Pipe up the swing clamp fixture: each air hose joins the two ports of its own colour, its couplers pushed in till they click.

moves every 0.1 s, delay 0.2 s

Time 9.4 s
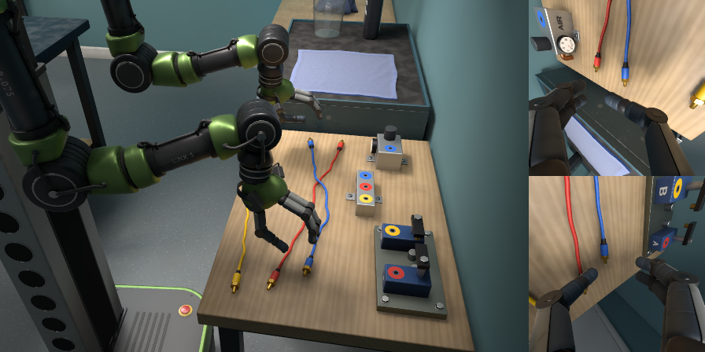C536 R512650405555577468576438482052t500464645i512534646m488534646e410611408 L522650514559580509419558510026t500492636i512449647m488449647e419611517

Rt500526498
Rt500529495
Rt500529491
hold
hold
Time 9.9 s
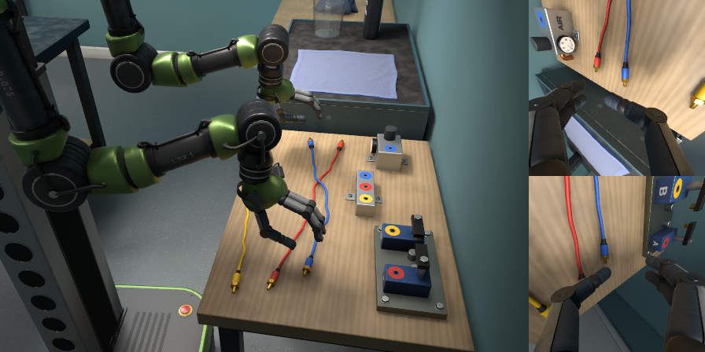C536 R512650405555577468576438482044t500488644i512549647m488549647e410611408 L522650514559580509419558510026t500492636i512449647m488449647e419611517

hold
hold
hold
R499506502501500502500 L500506498500499502500
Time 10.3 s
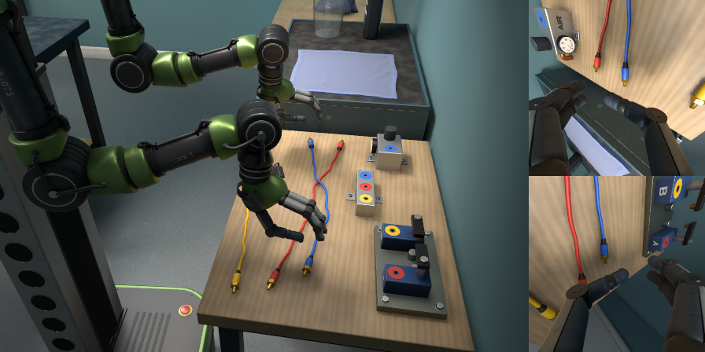C536 R512650405555577468576438482026t500507636i512550646m488550646e410611408 L522650514559580509419558510026t500492636i512449647m488449647e419611517

R500514504503501505500 L501514496499498504500
R501524505506502508500 L502525493498496507500
R502529505508503511500 L503532492498495509500
R502532505507503512500 L502535492498495510500
R501532505505502512500 L502533494499497510500
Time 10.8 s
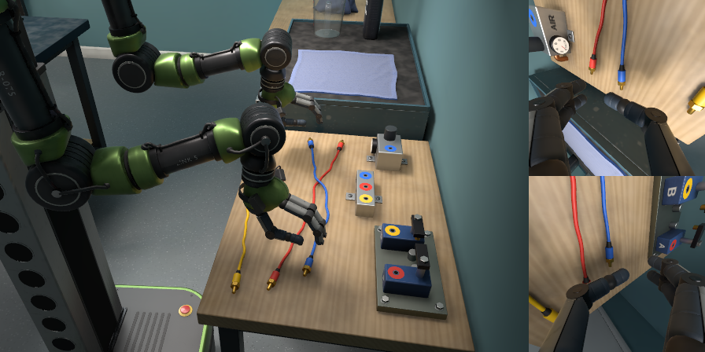C536 R512654406551580470579442479026t500507636i512550646m488550646e412610409 L523653513556582510417555508026t500492636i512449647m488449647e421610516

R501528504502501510500 L500527496500498509500
R500522502501501508500 L500520498500500507500
R499513501 L499512499500500505500
hold
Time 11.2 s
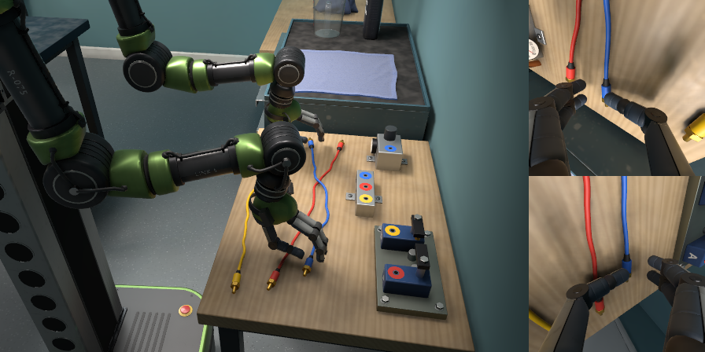C536 R513665408539588474585455474026t500507636i512551646m488551646e419609409 L524665511545588511411545504026t500492636i512449647m488449647e428609515

R498501500500500501500
hold
R499500500 Lt500501500
L499500500
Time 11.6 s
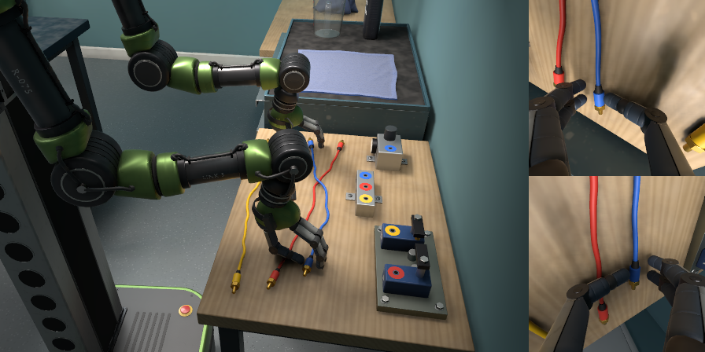C536 R513668408535590475587458473025t500508636i512551646m488551646e422609409 L523668511542590511409541504025t500492636i512449647m488449647e430609515

Lt500502501i500519500m500519500
Li500525500m500525500
Rt500499500 Lt500502502i500522500m500522500
Rt500498501 Lt500503502i500512499m500513499
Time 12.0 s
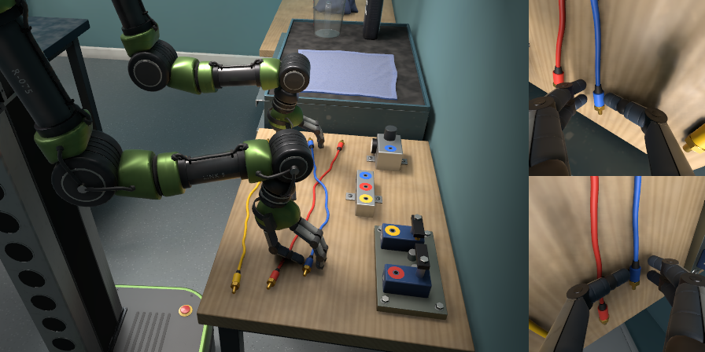C536 R512668408535590474587459473025t500508636i512551646m488551646e422609409 L523668511541590511409541504022t500492635i512453647m488453647e430609515

Rt500499501 Lt500501502i500518498m500516498
Lt500500501i500523495m500519496
Lt500498500i500525494
Lt500495497i500527491
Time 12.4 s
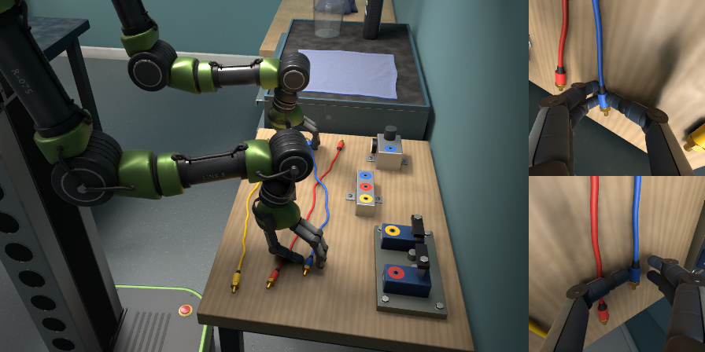C536 R512668408535590474587459473025t500508636i512551646m488551646e422609409 L524668511542590511409542504007t500494637i512469648m488471648e430609515

Lt500492496i500527491
Rt500498501 Lt500490493
hold
hold
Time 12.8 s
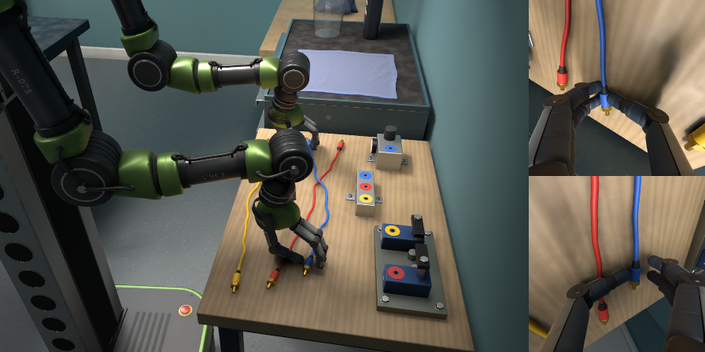C536 R512668408535590474587459473025t500508636i512551646m488551646e422609409 L524667511543590511410542503005t500495638i512473648m488473648e430609515

Ri500481500m500481500
Rt500497502i500476500m500476500
Ri500478500m500478500
Rm500487500
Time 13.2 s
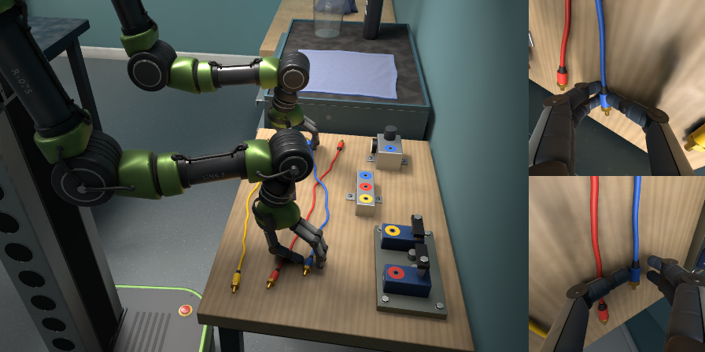C536 R512668408535590474587459473022t500508636i512547647m488547647e422609409 L524667511543590511410543503005t500495637i512473648m488472648e430609515

Ri500486499m500483498
Rt500501501i500482498m500479497
Rt500503499
Rt500506497
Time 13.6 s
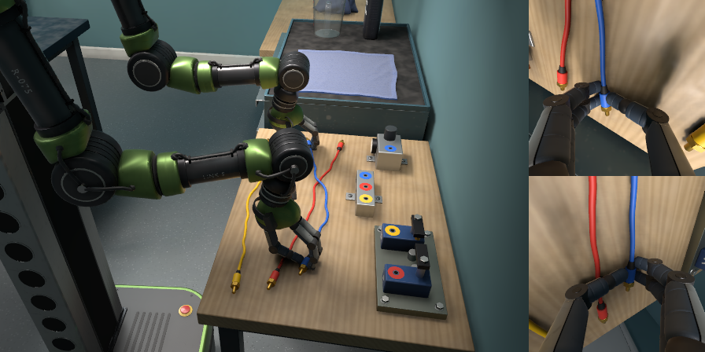C536 R513667408536590474587458473007t500506637i512530647m488529648e422609409 L524667511543590511410543503005t500495637i512473648m488472648e430609515

Rt500509495i500486497
Rt500512493
hold
hold
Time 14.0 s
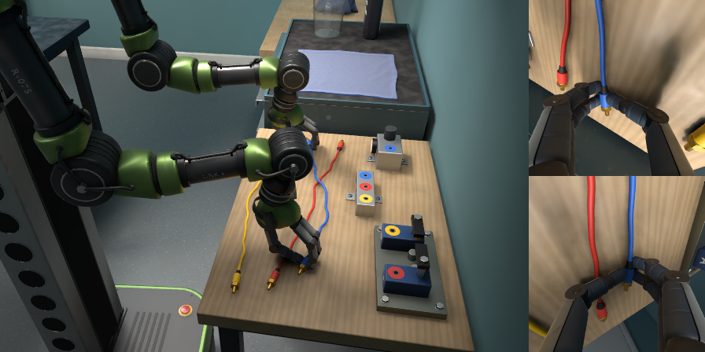C536 R513667408536590474586458473005t500505638i512528648m488527649e422609409 L524667511543590511410543503005t500494637i512473648m488472648e430609515

hold
R498499500502500498500t500498503i500483495m500481494 L497499500498500498500t500503503i500514496m500515496
R499495500505500495500t500510494i500471489m500469488 L497495500496499495500t500491495i500526491m500527490
R499489501509499491500t500521483i500462483m500460481 L498489500492498490500t500480485i500535485m500536484
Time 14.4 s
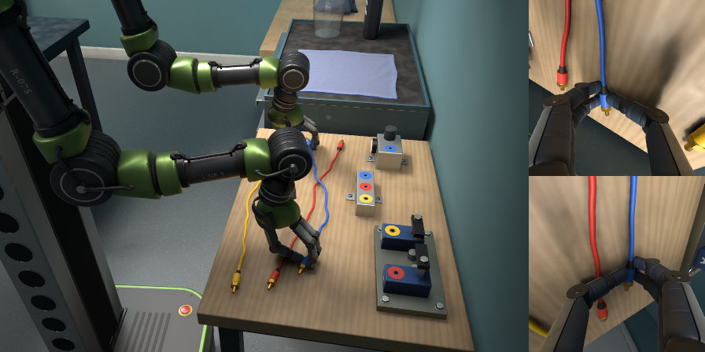C536 R513667408536590474586458473004t500507637i512529648m488528649e422609409 L524667511543590511410543503005t500494637i512473648m488472648e430609515

R500483502512499487500 L499483500489498487500t500478483i500534484m500535484
R501478505514499484500 L501478499486497484500
R503477507515499483500 L501477499484497483500
R504478510516499483500 L502477498483496483500
